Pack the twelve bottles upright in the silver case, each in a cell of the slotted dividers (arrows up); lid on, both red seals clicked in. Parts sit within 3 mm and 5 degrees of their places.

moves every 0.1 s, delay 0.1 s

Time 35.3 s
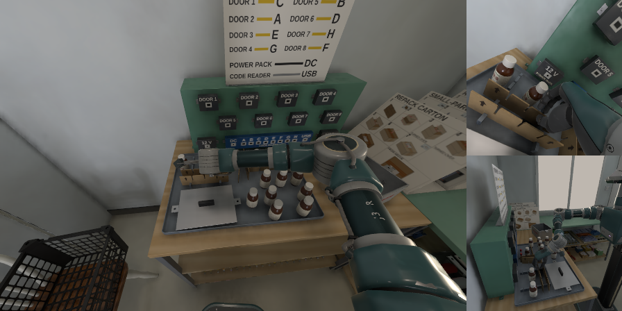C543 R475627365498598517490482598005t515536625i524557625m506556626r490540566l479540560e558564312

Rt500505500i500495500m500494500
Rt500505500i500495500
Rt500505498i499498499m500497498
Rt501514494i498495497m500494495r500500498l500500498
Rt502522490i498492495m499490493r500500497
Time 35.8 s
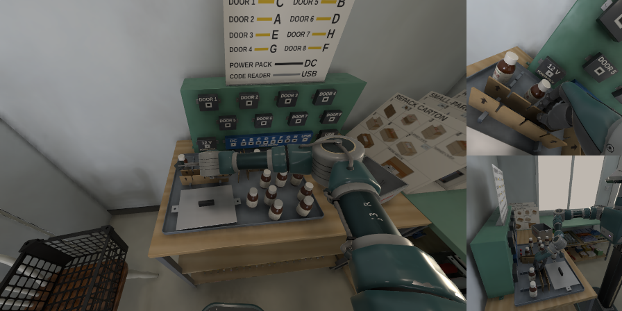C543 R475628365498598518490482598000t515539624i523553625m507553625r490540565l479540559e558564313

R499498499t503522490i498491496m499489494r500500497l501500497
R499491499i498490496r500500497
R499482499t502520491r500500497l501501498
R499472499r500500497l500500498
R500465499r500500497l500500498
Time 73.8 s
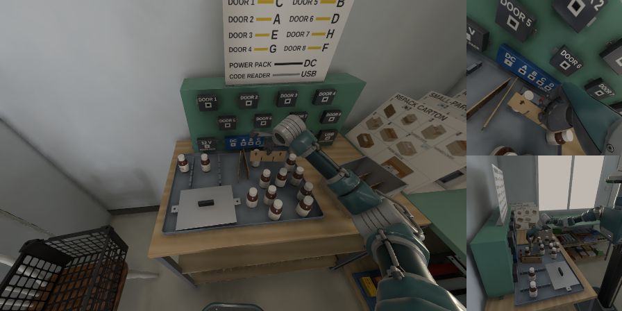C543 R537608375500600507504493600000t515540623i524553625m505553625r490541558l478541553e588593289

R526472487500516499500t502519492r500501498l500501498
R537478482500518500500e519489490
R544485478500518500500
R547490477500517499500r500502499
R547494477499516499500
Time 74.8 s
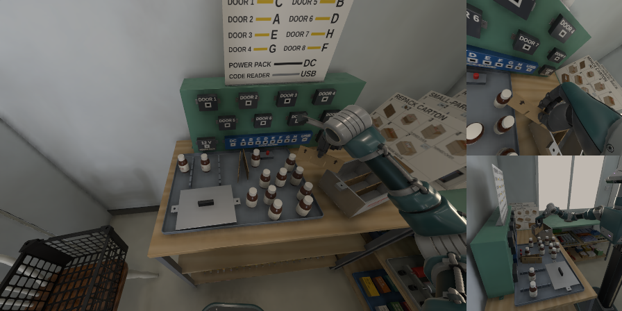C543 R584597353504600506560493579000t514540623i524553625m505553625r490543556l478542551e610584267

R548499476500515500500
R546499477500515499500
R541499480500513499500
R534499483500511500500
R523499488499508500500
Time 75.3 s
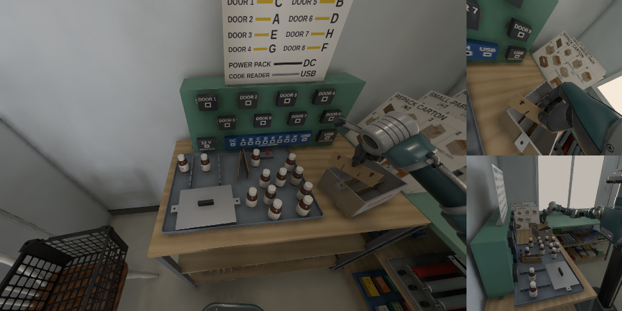C543 R608597342505600505578493562000t514540623i524553625m505553625r490543556l478542551e618577252

R513499492499504499500t501519492i497489495
R506499496500502499500
R502499498
hold
hold
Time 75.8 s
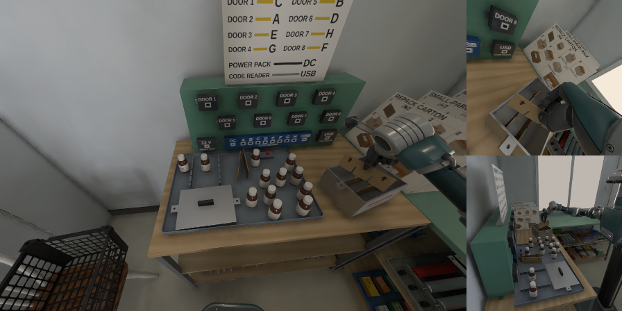C543 R612597340506600504581493558000t514540623i522553625m505553625r490543556l478542551e619576250

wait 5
R499505499502500498500
R499511500504499496500
R499514500
R499515499501500499500
R498515499501506500500
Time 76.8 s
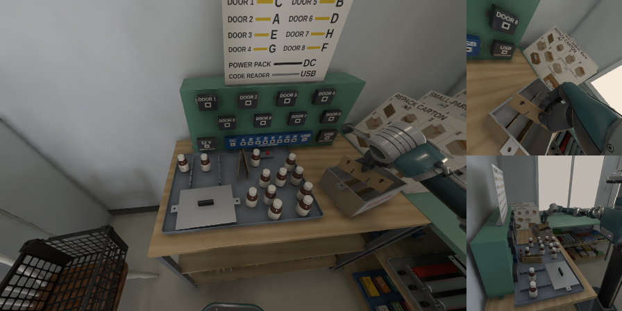C543 R612602341509599507580488559000t514540623i522553625m505553625r490543556l478542551e620577247

R498514499500513500500
R498514500500516500500
R499514500500515499500t501518492m501490494
R499512499500510499500
R499509499500505500500
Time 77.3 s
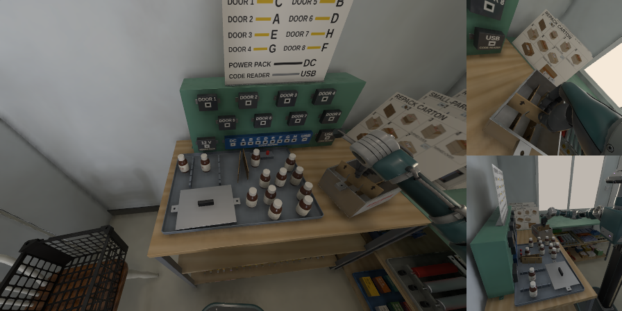C543 R612610341511599506591488539000t514540623i522552625m506552625r490543556l478542551e616584253

R499507498i499490496m499491495
R499506499
R499506499
R499507499
R499510499i497492496e501499497
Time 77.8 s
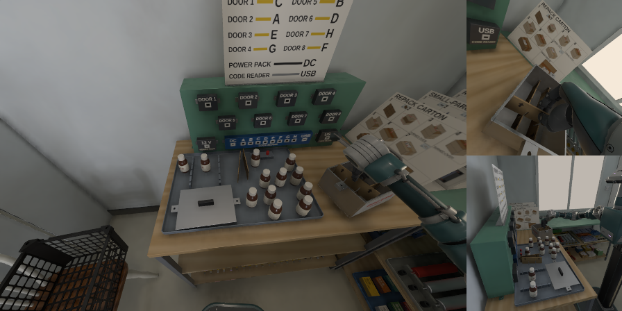C543 R612614341511599505592488537000t514540623i524551625m508553625r490543556l478542551e616585253

R499513499
R499511499
R499506499
hold
hold
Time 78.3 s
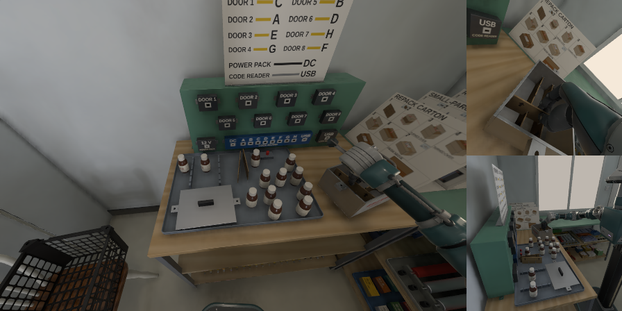C543 R612620341511599505592488537000t514540623i523552625m508553625r490543556l478542551e616586252

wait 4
Rt502519493m497489495
hold
hold
R499499499499503500500
R499499499499505500500
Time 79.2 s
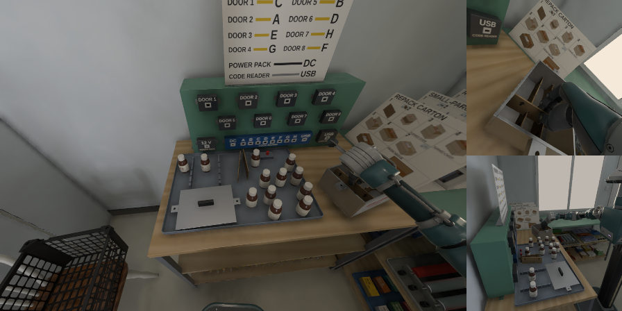C543 R612620341511599505593488536000t514540624i523552625m505553625r490543556l478542551e616586253

R498499499499506500500
R499499499499505500500
R499500500499503500500
hold
R499499499500501500500
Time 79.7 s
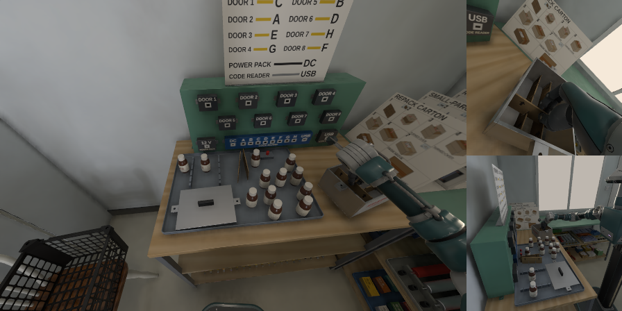C543 R612620341510599502595489529000t514540624i523552625m505553625r490543556l478542551e614588256

hold
hold
hold
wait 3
R499489499
R499479499
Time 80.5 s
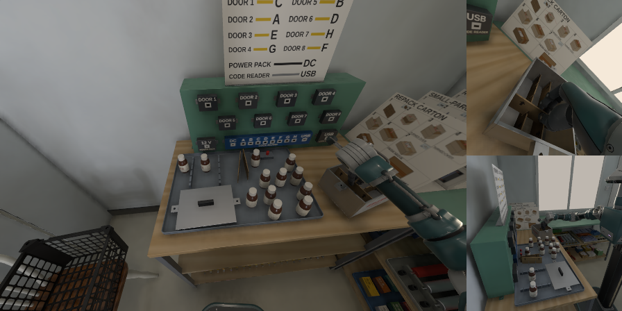C543 R612619341510599502595490528000t514540624i523552625m505553625r490543556l478542551e614587256

R499475499t501519492i499492497m501489493
R499476499500499500500
R499480499500493500500
R499484499500486500500
R499486498500484500500
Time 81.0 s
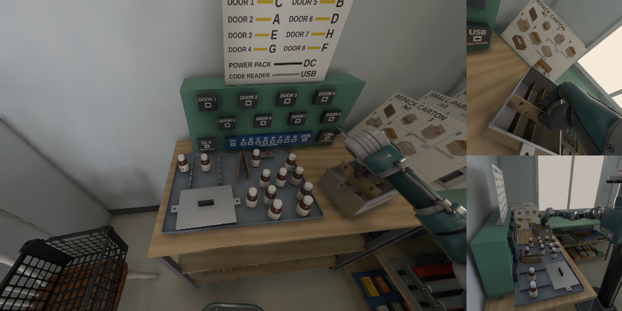C543 R612608341510599503593489535000t514540624i524552625m508553625r490543556l478542551e616583255

R499487499500486500500
R498492499500490500500
R498496500500495500500
hold
hold
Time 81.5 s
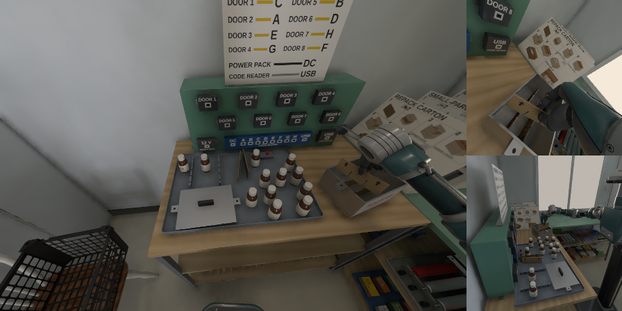C543 R612603341510599504585489552000t514540624i524552625m508553625r490543556l478542551e618580251

R499499499
hold
hold
Rt502519492i498493497
hold
hold
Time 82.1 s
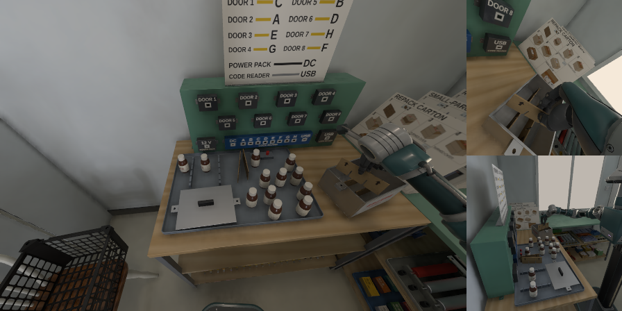C543 R612603341510599504585489552000t515540624i524552625m508553625r490543556l478542551e618580251

R499500498500499501500
R500501498
R500505498500505501500
R499511499500512500500
R498514500500515500500
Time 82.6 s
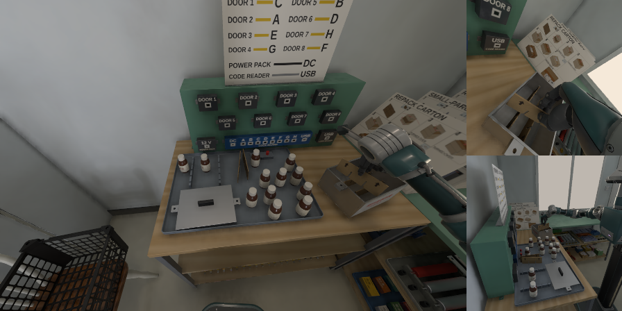C543 R612606341509600504589491545000t515540624i524552625m508553625r490543556l478542551e617582253

R499514499500515500500e493509512
R499511498500511499500m497488493
R499509499500505499500
R499507499
R499507499
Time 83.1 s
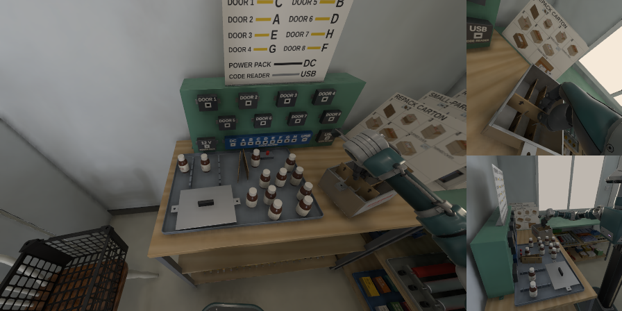C543 R612612340509600502595491530000t515540624i524552625m509552624r490543556l478542551e615585256

R499506499
R499507499
R499510499
R499513499
R499511499
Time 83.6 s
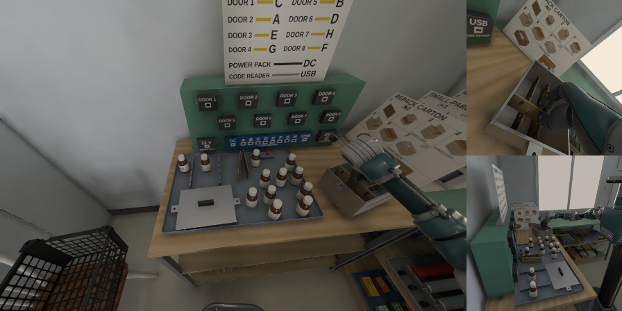C543 R612617340509600502595491530000t515540624i524552625m509552624r490543556l478542551e615586255

R499505499
hold
hold
Rt502519492i498493498m496487493
hold
hold
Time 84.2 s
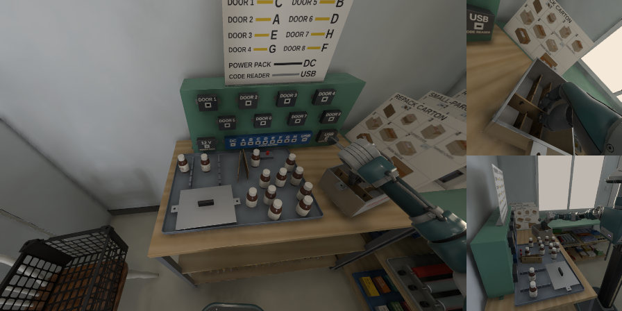C543 R612619340509600502595491530000t516540624i524553625m509552625r490543556l478542551e615587255

hold
hold
R499499499501499501500
R498499499501497501500
R498499499501496501500
R499499499501497500500
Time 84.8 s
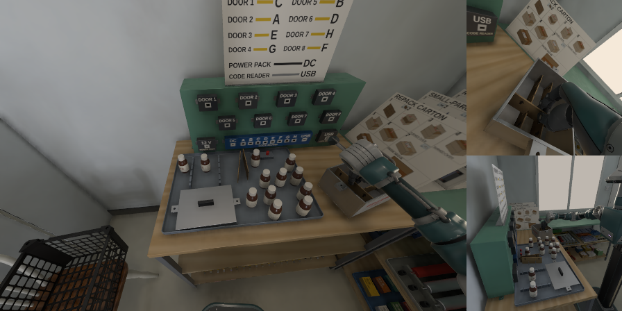C543 R612619341508600503594491534000t516540624i524553626m509552625r490543556l478542551e615586253

R500499499501498500500
hold
hold
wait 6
R499500499500498500500
R499500499501496501500
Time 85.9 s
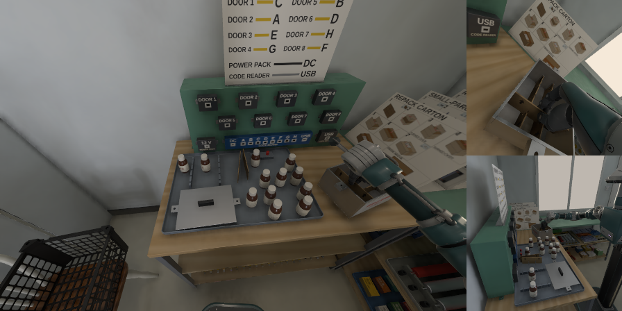C543 R612620341508600504593491536000t516540624i524553626m509552625r490543556l478542551e616586252

R500501498502497501500
R500502498501498501500
R499503499
R499504500500500500500
R499505499
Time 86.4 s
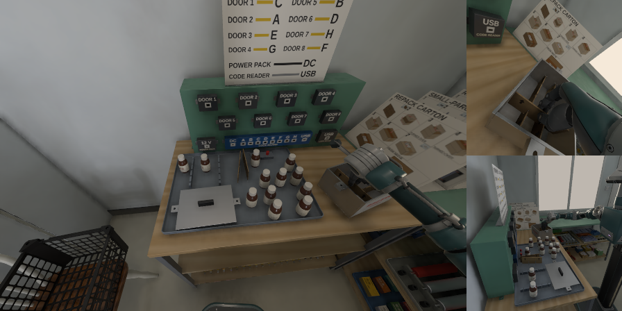C543 R612621341506600506592492539000t516540624i524553626m509552624r490543556l478542551e617585250

R499505499
R499504499
R499504499
R499504499
R499504499
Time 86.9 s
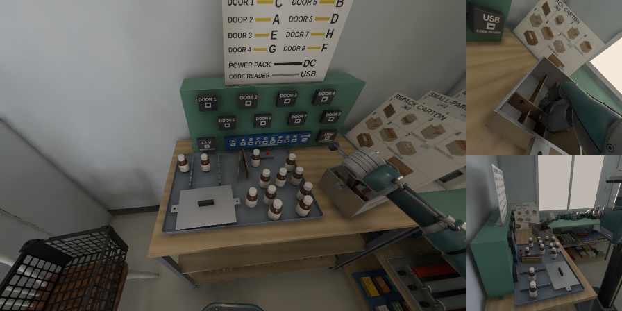C543 R612624340506600506592492539000t516540624i524553626m509552624r490543556l478542551e617586249

R499504499
R499504499
R499505499
R499505499
R499504499
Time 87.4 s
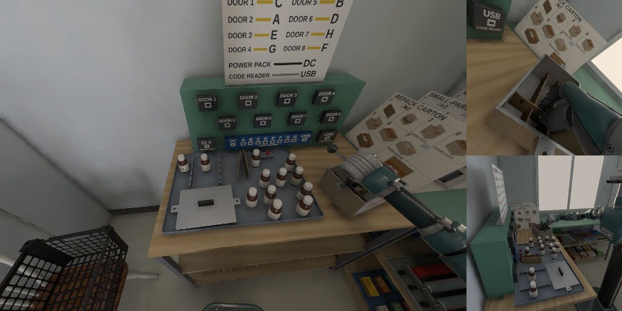C543 R612627341506600506592492539000t516540624i524553626m509552624r490543556l478542551e616587249

R499504499
R499503499
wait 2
Rt501510496i499496498m498494496
Rt500499500i500499500m500499500
Ri500501500m500501500
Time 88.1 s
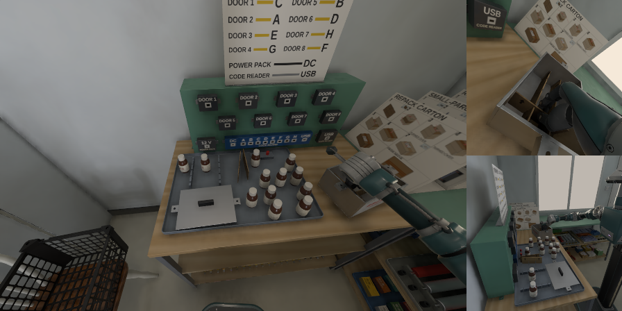C543 R613628341506600506592492539000t516539624i524553626m508552624r490543556l478542551e616587249

Rt500499500i500502500m500502500
Rt500499500i500503500m500502500
Rt500498500i500503500m501503500
Rt500495500i500506500m500507500r500498504l500499503
Rm499506500
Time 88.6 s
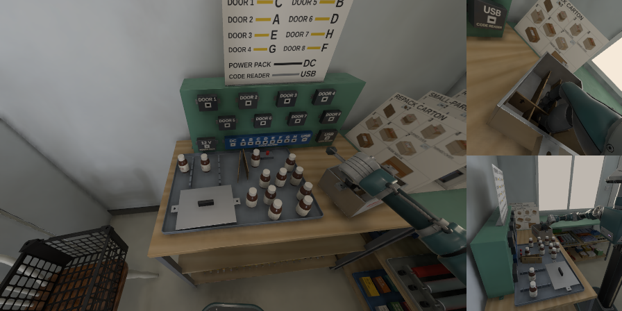C543 R612629340506600506592492539005t516536624i524557626m509555625r490543556l478542551e616587249

Rt499498501r500498507l501498506
Ri499501500m498501501
Rt500501500l500500503
Rr500500502l500500502
R499496499500499500500r500500502
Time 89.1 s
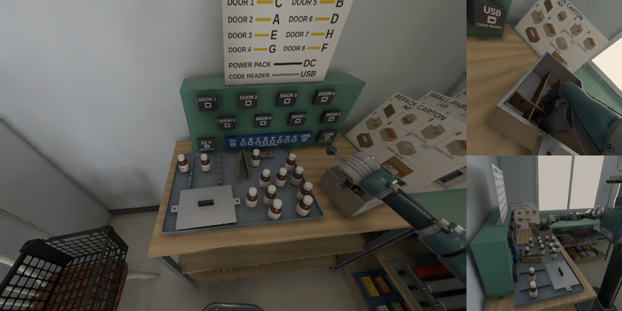C543 R612629340506600506592492539013t515533625i523561626m507561625r490541563l478540558e616587249

R499491499500496500500r500500502
R498484499500491500500l501500501
R496477500500487500500
R494474501500484500500l500500501
R491475502500482500500
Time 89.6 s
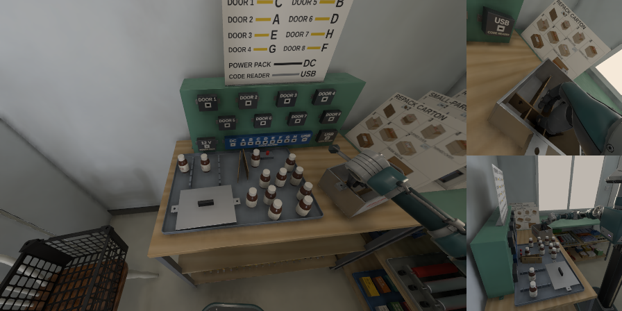C543 R612623341505600506586492550012t515534624i523561626m507561626r490540566l479539559e618583247

R487477503500482500500
R483479504500481500500
R480483505500481500500t500499500
R478486506500481501500
R476489507500481501500e501496501
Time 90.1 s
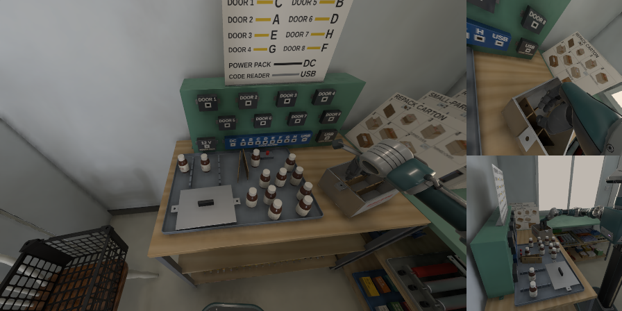C543 R603610343503600507561492579013t515533624i523561626m507561626r490540566l478539560e621576244

R474491508500481500500e500498504
R472493508500482500500
R470495508500482500500
R468497508500481500500
R466498509500481500500
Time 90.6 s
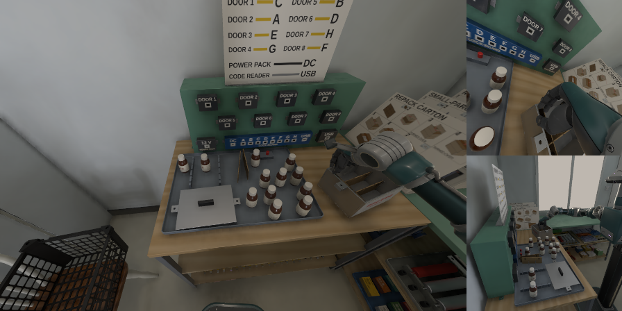C543 R589607348501600508530493595013t515533624i523561626m507561626r490540566l478539560e619578249

R466499510500481500500
R466500510500481501500
R466500510500481501500
R466499509500481500500
R465499509500481500500
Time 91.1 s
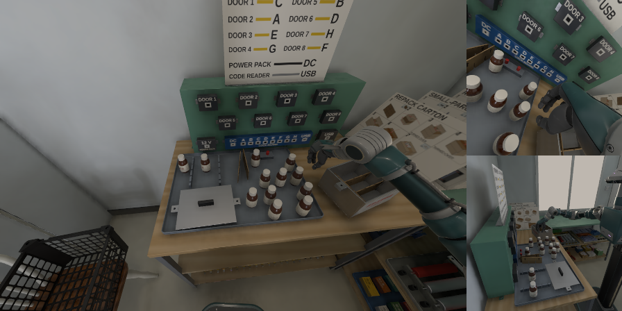C543 R571606354498600507494493600013t515533624i523561626m507561626r490540566l478539560e614585259

R465499510500482500500
R465500510500482500500
R466500509500481500500
R466499509501481500500
R466499509501481501500
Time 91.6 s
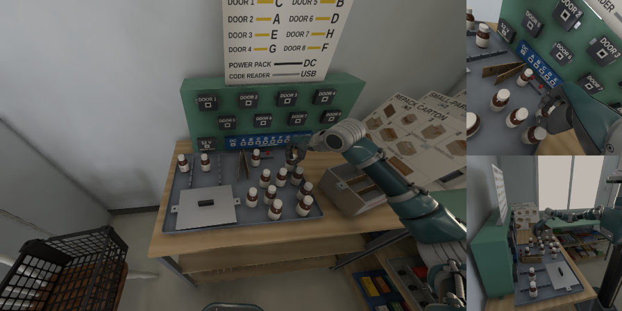C543 R552606359496600506460493591013t515533624i523561626m507561626r490540566l478539560e606589271

R465500510500481501500
R465500510500481500500
R465499510501482500500
R466499509500482500500
R466499509500481500500
